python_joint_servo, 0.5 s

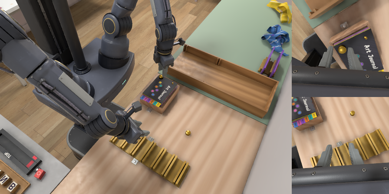R joints 2 17 -10 120 34 37 72, 424 -163 163, 24 56 -79, 93 -37 2, 38. L joints -3 18 8 130 -35 41 -88, 327 177 112, 1 0 -100, 80 -60 1, 33. Torso joints 494. Base. Camera 626 -473 849, -31 51 -80, 85 52 0
right.servo_j([0.027, 0.290, -0.171, 2.087, 0.598, 0.650, 1.252])
right.gripper.move(0.038)
left.servo_j([-0.049, 0.307, 0.137, 2.274, -0.605, 0.717, -1.542])
left.gripper.move(0.033)
torso.move(0.494)
base.move(0.000, 0.000, 0.000)

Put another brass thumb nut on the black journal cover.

right.servo_j([-0.005, 0.311, -0.057, 2.097, 0.450, 0.461, 0.826])
left.servo_j([0.158, 0.140, 0.012, 2.122, -0.455, 0.877, -1.629])
